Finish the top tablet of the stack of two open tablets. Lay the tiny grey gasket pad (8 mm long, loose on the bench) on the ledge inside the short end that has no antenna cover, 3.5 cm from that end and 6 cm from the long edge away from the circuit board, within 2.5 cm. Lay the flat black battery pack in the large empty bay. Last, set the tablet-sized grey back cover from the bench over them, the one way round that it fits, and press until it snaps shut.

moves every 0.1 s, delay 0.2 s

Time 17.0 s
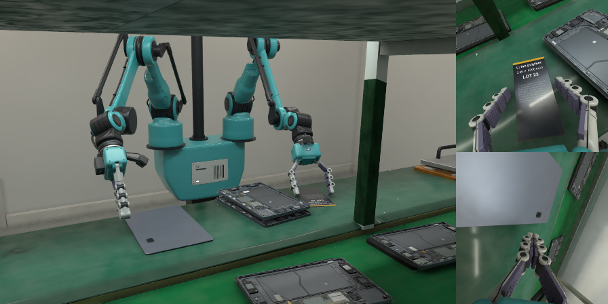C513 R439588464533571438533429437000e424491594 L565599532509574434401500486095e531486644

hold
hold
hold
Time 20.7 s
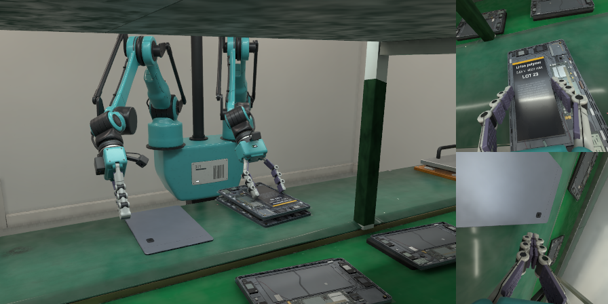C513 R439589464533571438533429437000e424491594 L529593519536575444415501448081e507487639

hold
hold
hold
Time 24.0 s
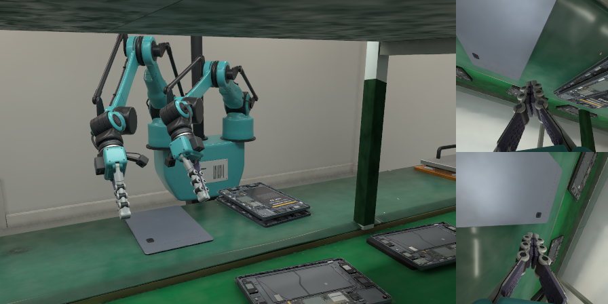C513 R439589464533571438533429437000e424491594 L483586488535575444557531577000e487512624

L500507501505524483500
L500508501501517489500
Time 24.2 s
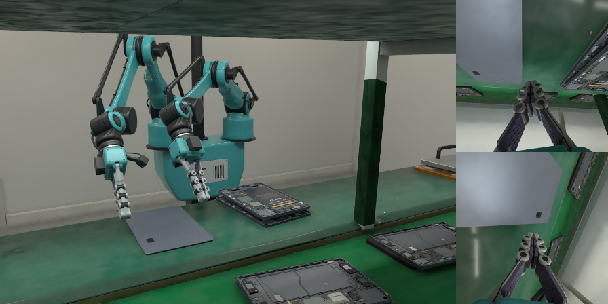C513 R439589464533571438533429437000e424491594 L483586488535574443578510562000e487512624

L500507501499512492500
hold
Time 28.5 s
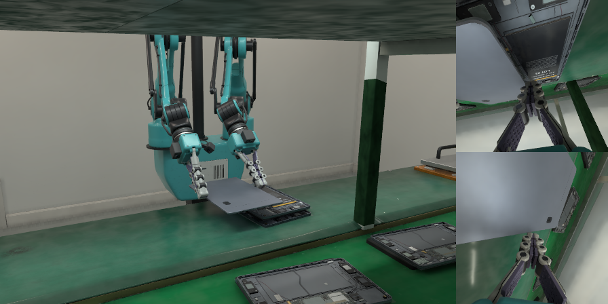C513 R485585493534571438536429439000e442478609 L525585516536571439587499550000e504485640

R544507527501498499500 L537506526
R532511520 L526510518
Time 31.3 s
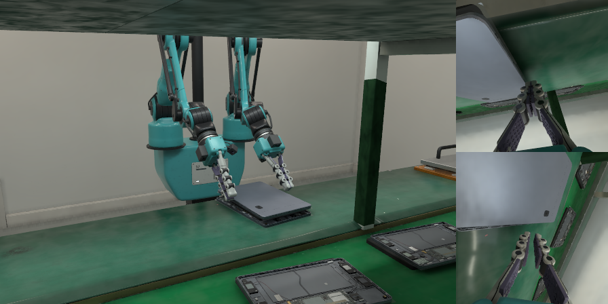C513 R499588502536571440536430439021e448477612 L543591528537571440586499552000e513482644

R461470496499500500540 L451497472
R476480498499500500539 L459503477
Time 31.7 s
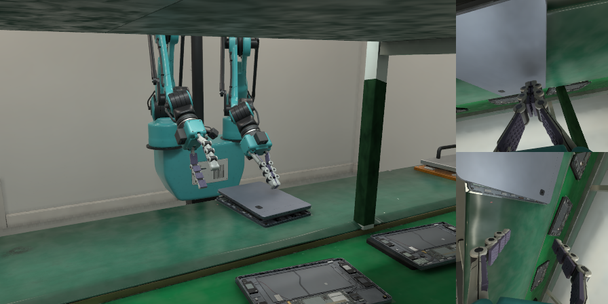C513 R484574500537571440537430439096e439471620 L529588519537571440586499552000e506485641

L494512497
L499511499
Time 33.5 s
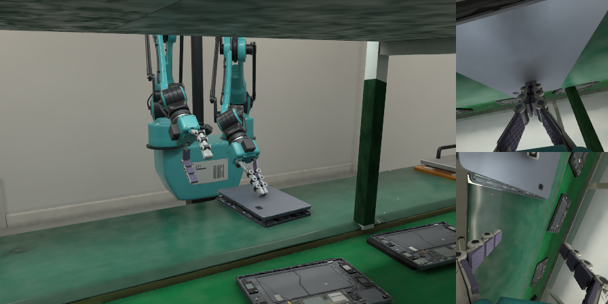C513 R482573499536571440536429439116e439471619 L524592516538570439586499552000e504489637

L503479508501500501540
L507466517500500501540
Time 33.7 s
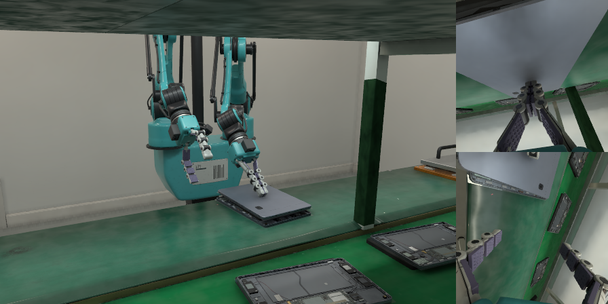C513 R482573499536571440536429439116e439471619 L524592516537570440586499552000e504489637

R500497503 L512457528500500500540
L518457536500500500540
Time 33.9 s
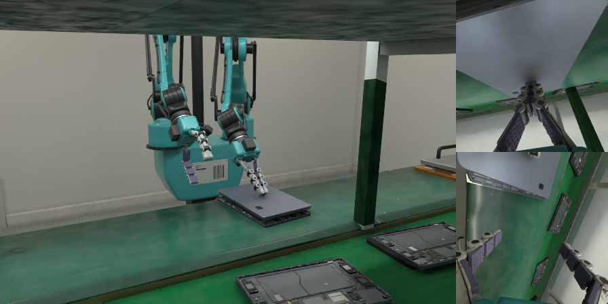C513 R482574499536571440536430439116e438471619 L524591516537571440586499552000e504487639

L523459541500500500540
L525462543500500500540
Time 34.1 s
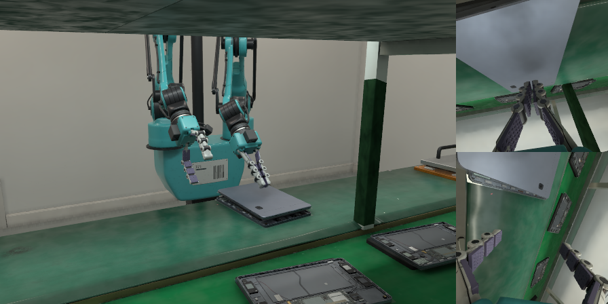C513 R482573499537571440536429439116e438471620 L525584520537571440586499552014e505482644

R500498501 L525465542499499500540
L521472535499500500540
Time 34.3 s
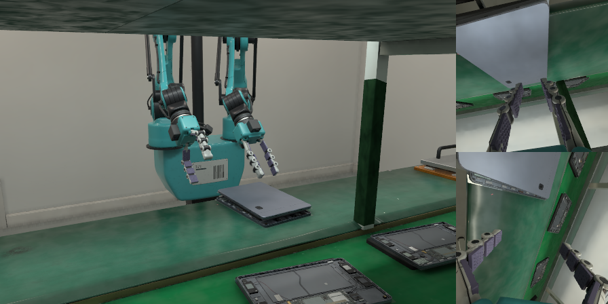C513 R482573499537571440536429439116e438471620 L530576528536572440586499551041e507474655

L516479526500500500540
L509487515500500500528
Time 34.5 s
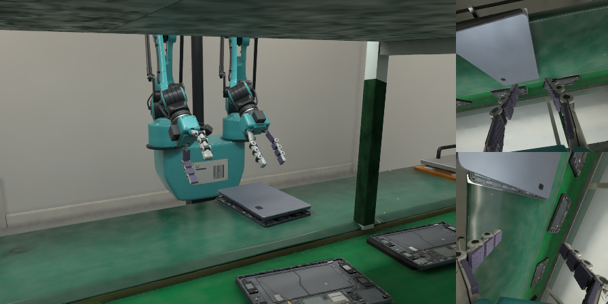C513 R482573499537571440536429439116e438471620 L533572533536572440586499551070e508471658

hold
L501497503
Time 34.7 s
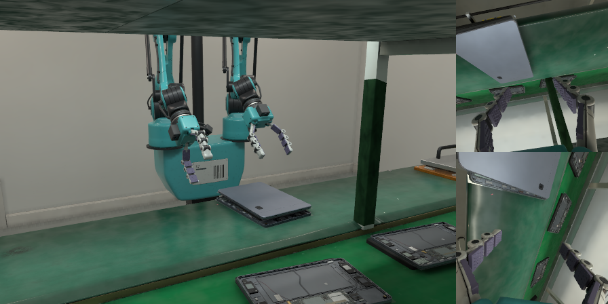C513 R482573499537571440536429439116e438471620 L535568538536571440586500551099e509468664

hold
hold
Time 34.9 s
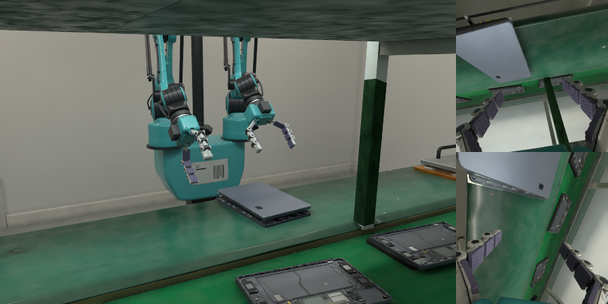C513 R482573499536571440536430439116e438471620 L536566540536571440586500552116e509468666

hold
hold
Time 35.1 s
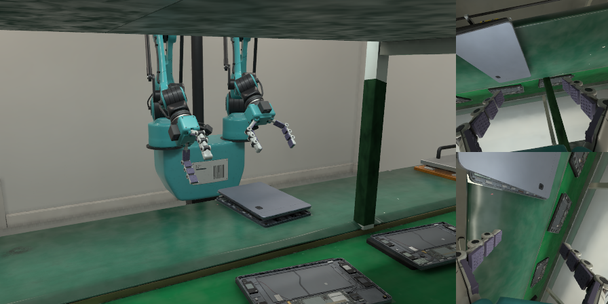C513 R482573499536571440536430439116e438471620 L536566540536571440586500552116e509468666

hold
hold
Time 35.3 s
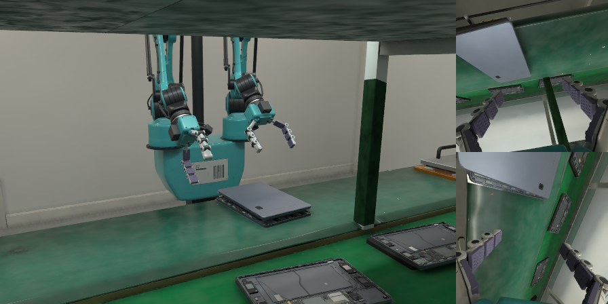C513 R482573499536571440536430439116e438471620 L536566540536571440586500552116e509468666

hold
hold
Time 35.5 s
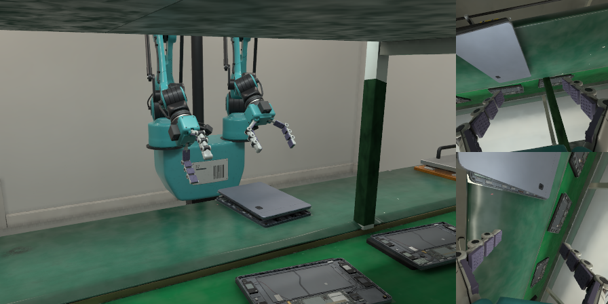C513 R482573499536571440536430439116e438471620 L536567540536571440586500552116e509468666

hold
hold
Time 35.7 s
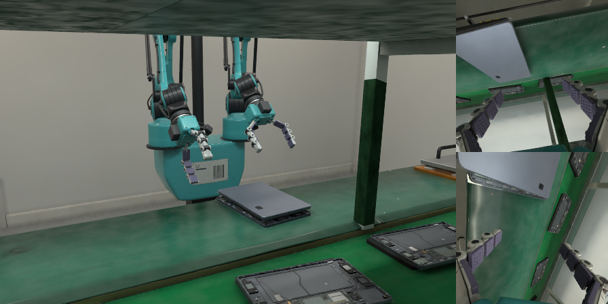C513 R482573499536571440536430439116e438471620 L536567540536571440586500552116e509468666

done
